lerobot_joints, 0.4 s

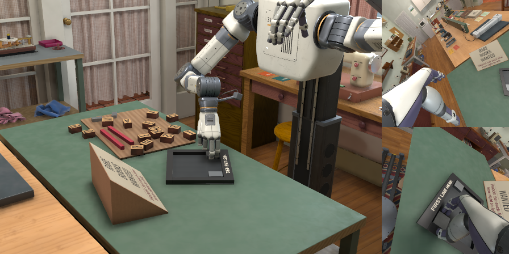R joints 33 27 -61 114 38 -79 11, 402 -25 29, -12 -19 -97, 54 81 -22, 41, tips 15 19 125, 23 75 125, 6 75 125, -10 41 66, -22 39 59. L joints 115 70 -72 108 88 -98 37, 477 346 500, 0 0 -100, -100 0 0, 96, tips 15 12 123, 21 -106 124, 4 -106 125, -13 -107 122, -28 -104 102. Torso joints 798. Base. Camera 1408 1172 744, -56 -74 -37, -80 60 1
{"right_j1.pos": 33.2, "right_j2.pos": 27.5, "right_j3.pos": -61.4, "right_j4.pos": 113.6, "right_j5.pos": 38.4, "right_j6.pos": -79.5, "right_j7.pos": 10.8, "right_grip.pos": 43, "right_thumb_x.pos": 14.6, "right_thumb_y.pos": 18.6, "right_thumb_z.pos": 124.5, "right_index_x.pos": 23.3, "right_index_y.pos": 74.7, "right_index_z.pos": 125.3, "right_middle_x.pos": 6.2, "right_middle_y.pos": 74.8, "right_middle_z.pos": 125.5, "right_ring_x.pos": -10.0, "right_ring_y.pos": 40.6, "right_ring_z.pos": 66.1, "right_little_x.pos": -21.6, "right_little_y.pos": 38.9, "right_little_z.pos": 59.5, "left_j1.pos": 115.1, "left_j2.pos": 70.0, "left_j3.pos": -71.6, "left_j4.pos": 108.1, "left_j5.pos": 88.3, "left_j6.pos": -98.1, "left_j7.pos": 37.4, "left_grip.pos": 100, "left_thumb_x.pos": 15.1, "left_thumb_y.pos": 12.0, "left_thumb_z.pos": 123.1, "left_index_x.pos": 21.1, "left_index_y.pos": -105.7, "left_index_z.pos": 124.2, "left_middle_x.pos": 4.0, "left_middle_y.pos": -106.2, "left_middle_z.pos": 125.3, "left_ring_x.pos": -12.5, "left_ring_y.pos": -106.9, "left_ring_z.pos": 121.5, "left_little_x.pos": -28.1, "left_little_y.pos": -104.4, "left_little_z.pos": 102.2, "t1.pos": 797.9, "forward.pos": 0.0, "left.pos": 0.0, "turn_left.pos": 0.0}

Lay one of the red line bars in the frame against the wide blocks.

{"right_j1.pos": 28.6, "right_j2.pos": 33.6, "right_j3.pos": -57.5, "right_j4.pos": 120.9, "right_j5.pos": 36.7, "right_j6.pos": -69.1, "right_j7.pos": 10.7, "right_grip.pos": 37, "right_thumb_x.pos": 14.6, "right_thumb_y.pos": 23.6, "right_thumb_z.pos": 124.5, "right_index_x.pos": 23.3, "right_index_y.pos": 69.7, "right_index_z.pos": 125.3, "right_middle_x.pos": 6.2, "right_middle_y.pos": 69.8, "right_middle_z.pos": 125.5, "right_ring_x.pos": -10.0, "right_ring_y.pos": 40.6, "right_ring_z.pos": 66.2, "right_little_x.pos": -21.4, "right_little_y.pos": 38.8, "right_little_z.pos": 59.5, "left_j1.pos": 115.1, "left_j2.pos": 70.0, "left_j3.pos": -71.6, "left_j4.pos": 108.1, "left_j5.pos": 88.3, "left_j6.pos": -98.1, "left_j7.pos": 37.4, "left_grip.pos": 100, "left_thumb_x.pos": 15.1, "left_thumb_y.pos": 12.0, "left_thumb_z.pos": 123.1, "left_index_x.pos": 21.1, "left_index_y.pos": -105.7, "left_index_z.pos": 124.2, "left_middle_x.pos": 4.0, "left_middle_y.pos": -106.2, "left_middle_z.pos": 125.3, "left_ring_x.pos": -12.5, "left_ring_y.pos": -106.9, "left_ring_z.pos": 121.5, "left_little_x.pos": -28.1, "left_little_y.pos": -104.4, "left_little_z.pos": 102.2, "t1.pos": 797.9, "forward.pos": 0.0, "left.pos": -0.2, "turn_left.pos": 0.0}
